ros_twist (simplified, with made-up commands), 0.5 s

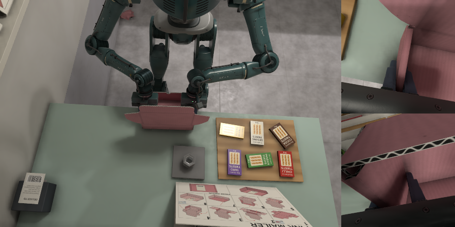R 474 -152 22, 44 0 -90, 0 100 0, 33. L 466 61 25, 45 2 -89, 0 -100 -2, 9. Base. Camera 881 -19 1063, -38 -2 -93, -6 100 0

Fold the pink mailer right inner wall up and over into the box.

right_twist: {linear: {x: 0.000, y: -0.014, z: 0.002}, angular: {x: -0.09, y: 0.00, z: -0.01}}
right_gripper: {position: 0.000}
left_twist: {linear: {x: 0.000, y: 0.000, z: 0.000}, angular: {x: 0.00, y: 0.00, z: 0.00}}
left_gripper: {position: 0.000}
cmd_vel: {linear: {x: 0.000, y: 0.000}, angular: {z: 0.000}}
